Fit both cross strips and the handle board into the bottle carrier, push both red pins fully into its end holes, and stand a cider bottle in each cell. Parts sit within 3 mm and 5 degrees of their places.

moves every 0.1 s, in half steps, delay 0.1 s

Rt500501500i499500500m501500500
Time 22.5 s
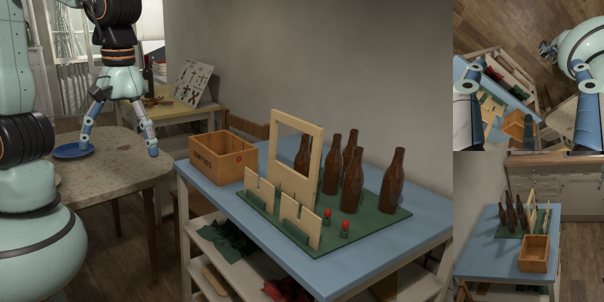C523 R456563412500600499423501564142t500418647i571541647m429541647e381481453

R500498500t500512500i490494500m510494500
R500494500
R500494500t500510499i491495499m509495499
Rt500507499i491495499m509495499
Rt500506500i490495500m510495500
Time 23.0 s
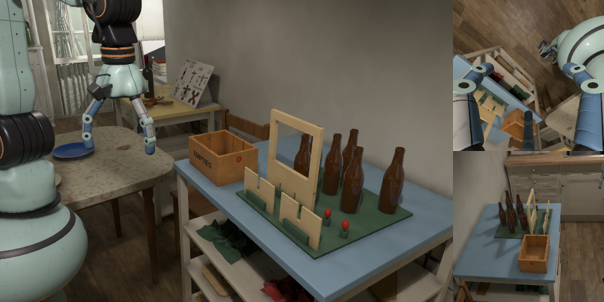C523 R456562412501600499423501564123t500430647i560535647m440535647e381481453

Rt500505500i490494500m510494500
Rt500506500i489494500m511494500
Rt500507500i490494500m510494500
Rt500508500i490494500m510494500
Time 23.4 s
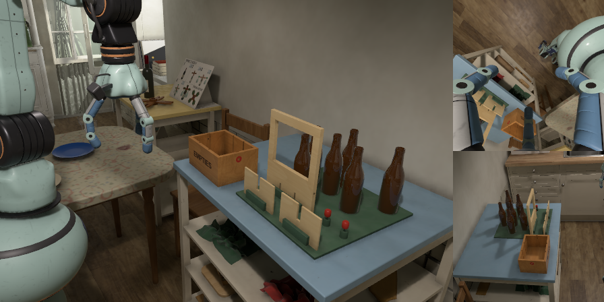C523 R456562412500600499423501564100t500438646i548528647m452528647e381481453

Rt500509500i490494500m510494500
Rt500509500i490494500m510494500
Rt500509500i490494500m510494500
Rt500511500i490494500m510494500
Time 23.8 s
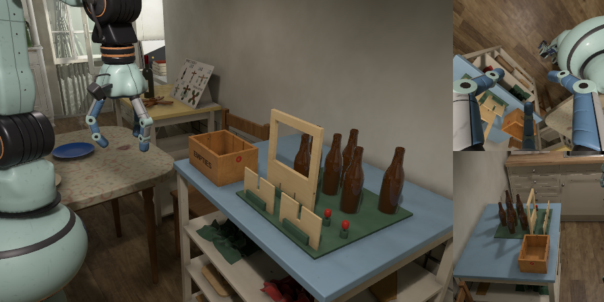C523 R456562412500600499423501564074t500449646i536521647m464521647e381481453

Rt500512500i490494500m510494500
Rt500512500i489494500m511494500
Rt500512500i491495500m509495500
Rt500512500i495497500m505497500
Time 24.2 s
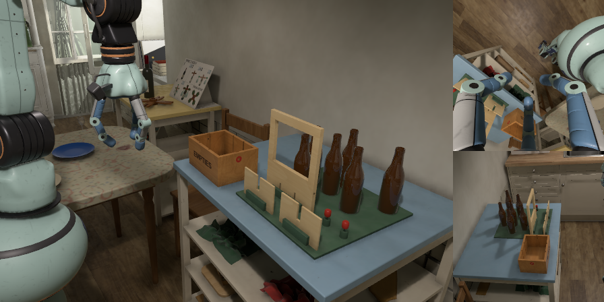C523 R456562412500600499423501564046t500463647i524514647m476514647e381481453

Rt500512500i497498500m503498500
Rt500504498i493496497m507496497
Rt500499500i499499500m501499500
Rt500506498i493496497m507496497 B504499501
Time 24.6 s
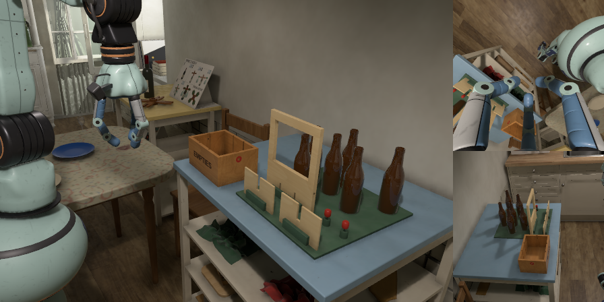C523 R456562412500600499423501564027t500476646i518510646m482510646e381481453

Rt500516494i484491491m516491491 B513497505
Rt500524489i474485482m526485482 B525493509
Rt500497502i503502502m497502502 B537490513
Rt500489506i513509507m487509507 B547488516
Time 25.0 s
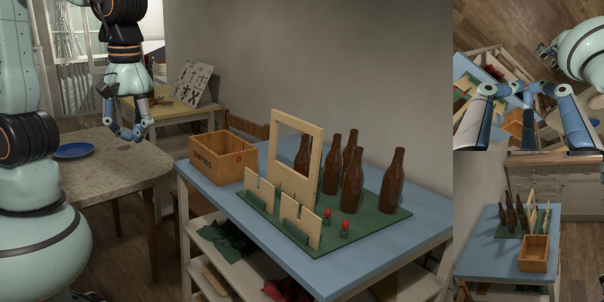C523 R460562416501600500422501563000t500490640i506502640m494502640e386481457

B555486520
Rt500496502 B558485521
Ri503502501 B560484521
B558485520
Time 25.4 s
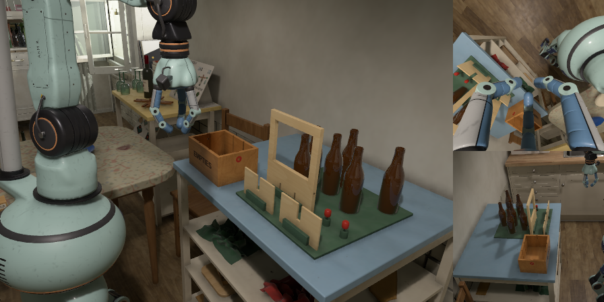C523 R481562435501600499419501559025t500479646i517510646m483510646e404481471

B553487519
B546489517
B536491513
B525493509
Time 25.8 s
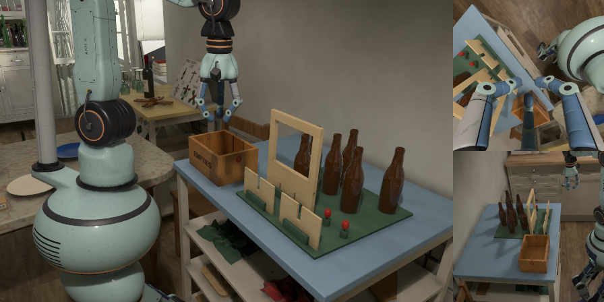C523 R502562456500600499416501554026t500479647i518510646m482511646e423481486

B512496505
hold
hold
hold
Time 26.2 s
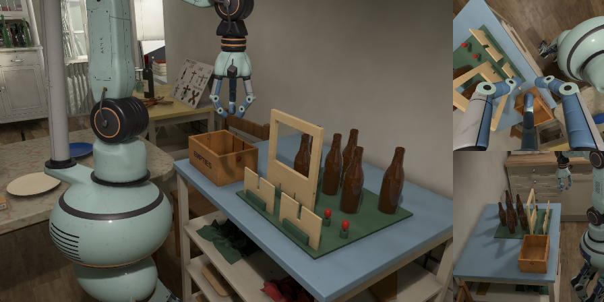C523 R508562462500600499415501552026t500479647i518510646m482511646e428481491

hold
hold
hold
hold
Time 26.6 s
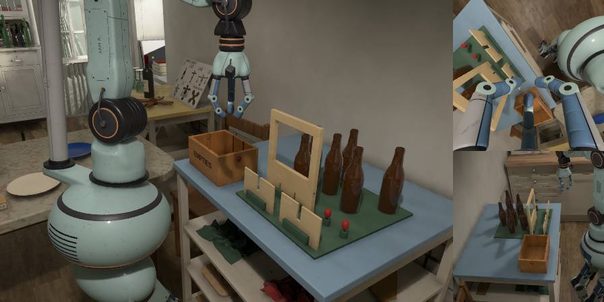C523 R508562461501600499415501552026t500479647i518510646m482511646e428481491

R504508506500512500500
R512520517500526500500
R521536531500546500500
R528548541502564501500
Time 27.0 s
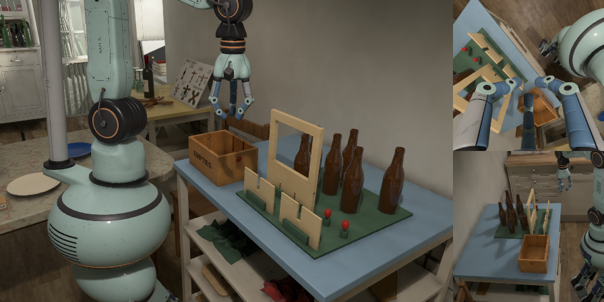C523 R509564463501600499420501560026t500479647i518510646m482511646e429481490

R532556550502578501500
R535560553502584501500
R535562553500586500500
R533562552500584500500
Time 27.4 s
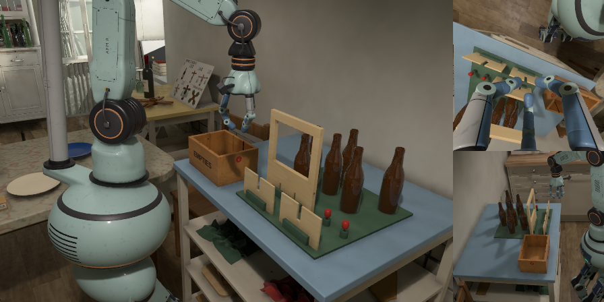C523 R516576474500600500465500594026t500479647i518511646m482511646e437481488

R533566552501584498500
R532568552501586498500
R528570550500586500500
R527572547500584500500
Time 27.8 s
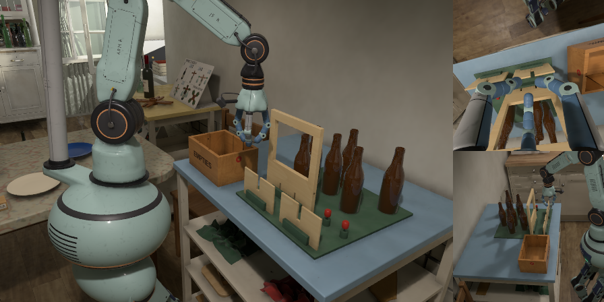C523 R523591485500600500528500596026t500479647i518511646m482511646e449483488

R523572541501580498500
R518566532501572498500
R510550522501550498500
R506534511501530498500
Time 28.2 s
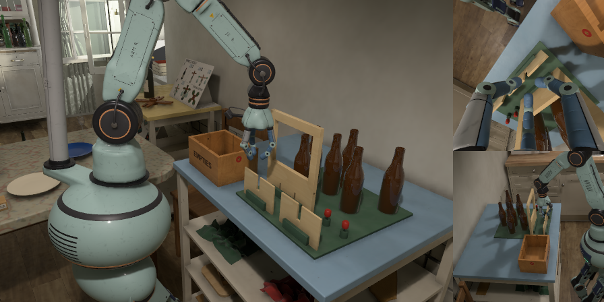C523 R528607494499600500578500563026t500479647i518511646m482511646e463487491

R502522505500514500500
R500510500500504500500
hold
hold
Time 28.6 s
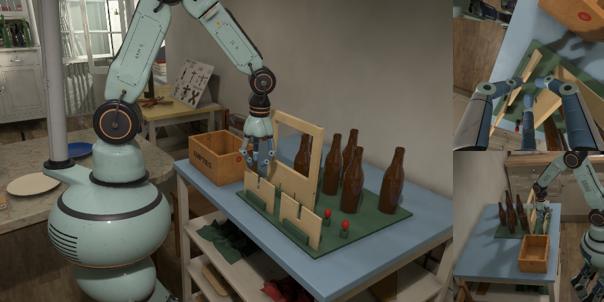C523 R529612496500600500586500552026t500479647i518511646m482511646e467489492

hold
R500504500
R500512500
R502520501
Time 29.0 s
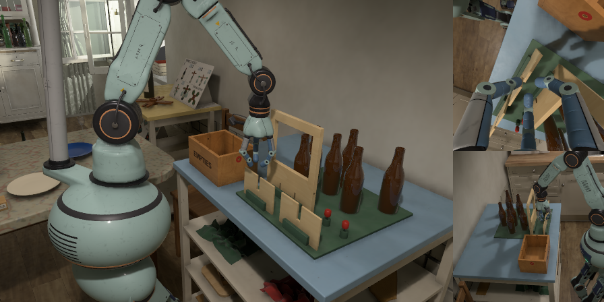C523 R529612496500600500586500552026t500479647i518511646m482511646e467489492

R502528501
R500534500
R500538500
R500534500
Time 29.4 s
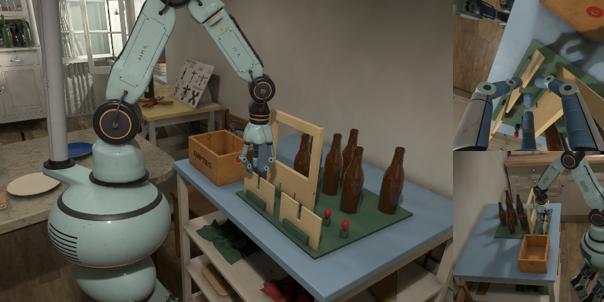C523 R529618496500600500586500552026t500479647i518511646m482511646e471491493

R500532500
R500524500
R500514500
hold
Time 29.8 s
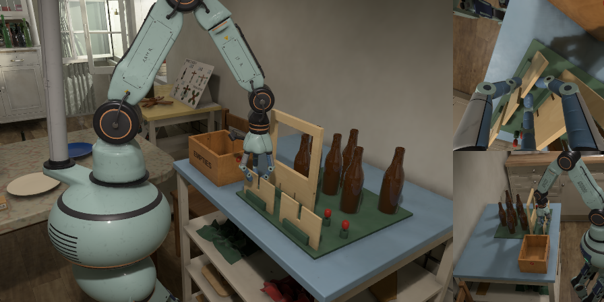C523 R529625496500600500586500552026t500479647i518511646m482511646e476494494

R500502500
Rt500505500i496498500m504498500
hold
Rt500505500i496498500m504498500
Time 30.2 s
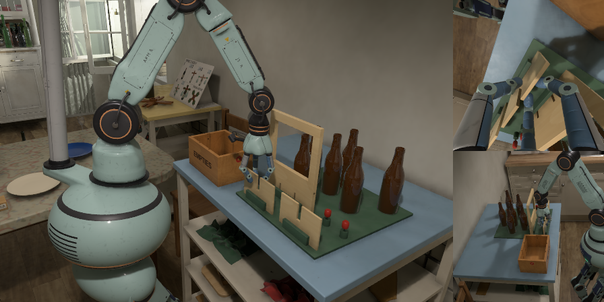C523 R529626496500600500586500552022t500481647i517510647m483510647e477494494

Rt500505500i496497500m504497500
Rt500505500i496497500m504497500
Rt500505500i496497500m504497500
Rt500501500i495497500m505497500
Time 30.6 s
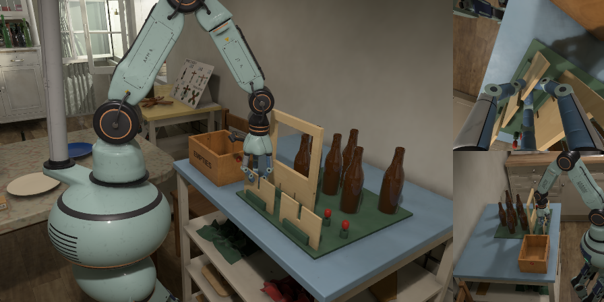C523 R529626496500600500586500552012t500487647i512507647m488507647e477494494

Ri500500499m505497500
Rt500500499i501500499m506497499
Rm506496499
Rt500507497i492495497m508495495
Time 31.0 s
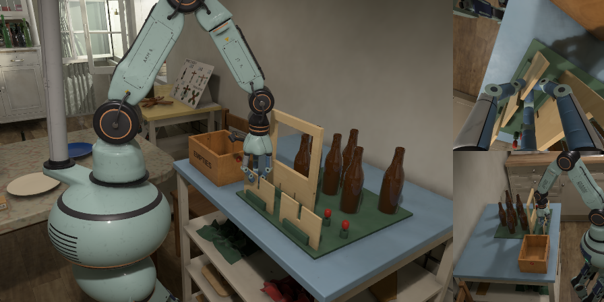C523 R529626496500600500586500552008t500486647i511507646m492506647e477494494

Rt500519490i478487486m521487484
Rt500529482i468482473m530481470
Rt500530479i468481469m531479467
hold
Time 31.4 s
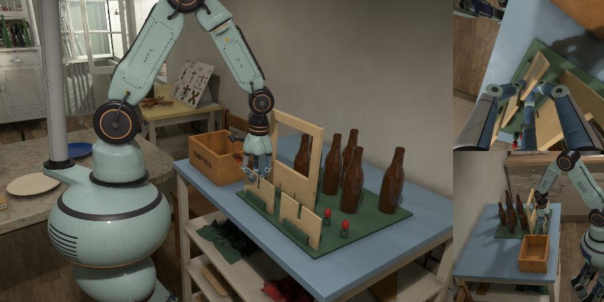C523 R529626496500600500586500552001t500489646i506505644m496505645e477494494

Ri469481470m531480467
hold
hold
R500494500
R500486500
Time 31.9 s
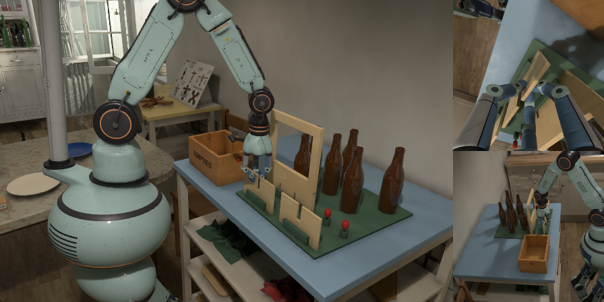C523 R529626496500600500586500552000t500489646i506505644m496505645e477494494

R500476500
R499464502
R497450507500508500500
R495440515500516500500
